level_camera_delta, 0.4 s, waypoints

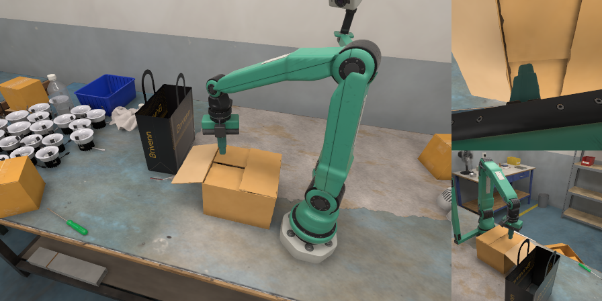R 4 502 624, 7 100 -5, 100 -8 -5, 0. Camera 1472, 2 63 78, 100 -3 0

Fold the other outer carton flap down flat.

R400515486487471480500
